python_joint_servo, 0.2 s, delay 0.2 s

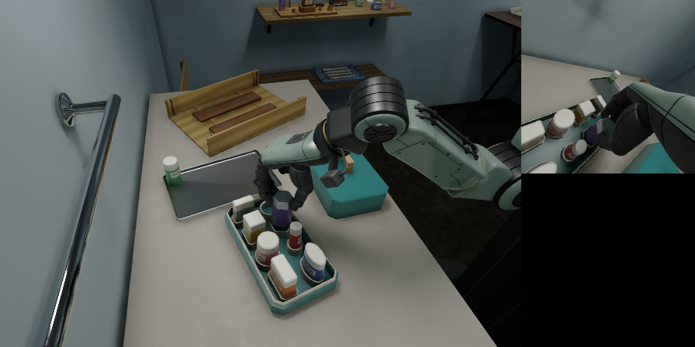R joints 0 15 110 -26 -96 35, 625 -72 106, 0 -1 -100, 72 -70 1, 30, tips 20 30 148, 31 78 150, 8 79 150, -13 51 67. Torso joints 634. Base. Camera 739 336 553, -13 -73 -67, -99 17 0
arm.servo_j([-0.005, 0.266, 1.928, -0.448, -1.682, 0.605])
arm.gripper.move(0.030)
arm.move_thumb(0.020, 0.030, 0.148)
arm.move_index(0.031, 0.078, 0.150)
arm.move_middle(0.008, 0.079, 0.150)
arm.move_ring(-0.013, 0.051, 0.067)
torso.move(0.634)
base.move(0.000, 0.000, 0.000)

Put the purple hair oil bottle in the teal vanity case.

arm.servo_j([-0.018, 0.244, 1.895, -0.470, -1.637, 0.642])
arm.gripper.move(0.015)
arm.move_thumb(0.022, 0.056, 0.141)
arm.move_index(0.029, 0.065, 0.145)
arm.move_middle(0.008, 0.068, 0.145)
arm.move_ring(-0.013, 0.050, 0.068)
